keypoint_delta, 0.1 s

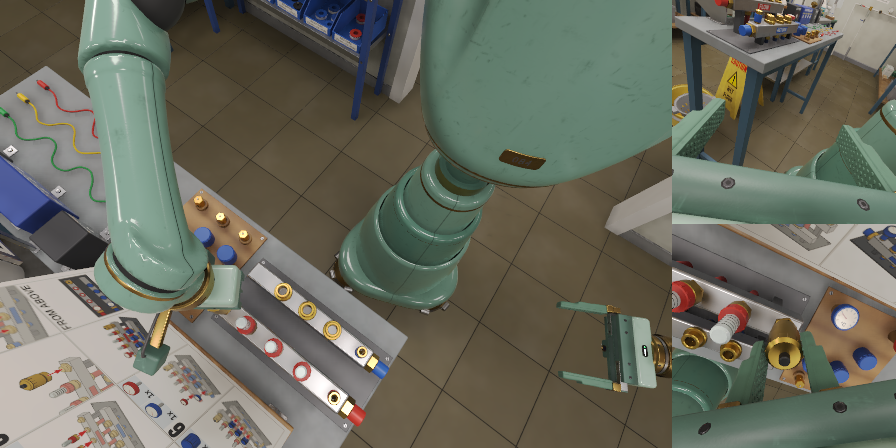R -152 522 87, 0 100 0, -100 0 0, 33. L 451 619 41, -96 21 19, 18 -6 98, 110. Base. Camera 673, 5 92 38, 100 -6 0

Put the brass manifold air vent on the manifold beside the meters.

R500502502465501489535501507 L500500500 B500500500
